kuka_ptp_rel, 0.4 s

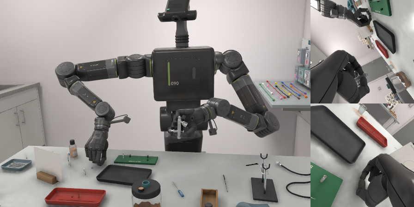R joints 75 83 -112 130 17 -54 88, 353 -349 0, 6 -2 -100, 98 -17 6, 0, tips 18 38 106, 19 51 107, 6 44 69, -10 41 61, -21 40 55. L joints 27 25 -45 122 38 -39 -78, 445 -45 152, 91 -33 -24, 34 94 0, 0, tips 19 -35 106, 19 -54 108, 7 -45 63, -10 -43 56, -22 -42 51. Torso joints 370. Base. Camera 1378 -68 502, -97 -5 -24, -4 100 -4

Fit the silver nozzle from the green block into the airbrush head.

R: PTP_REL {A1 0.35, A2 0.25, A3 0.31, A4 0.29, A5 0.75, A6 -0.21, A7 -0.61}
